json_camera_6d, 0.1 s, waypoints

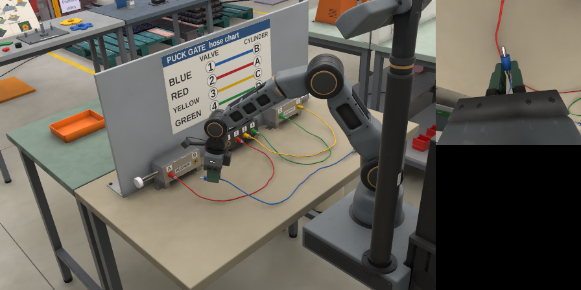R -13 99 1482, -7 85 52, 19 -50 84, 14. Base. Camera 911, -9 -86 -50
{"arm": {"position": [-0.013, 0.099, 1.482], "rotation": [-0.980, -0.160, 0.121, 0.186, -0.503, 0.844], "gripper": 0.014}, "base": [0.000, 0.000, 0.000]}

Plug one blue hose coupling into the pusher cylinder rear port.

{"arm": {"position": [-0.020, 0.072, 1.547], "rotation": [-0.875, -0.313, 0.369, 0.480, -0.469, 0.742], "gripper": 0.000}, "base": [0.000, 0.000, -0.001]}
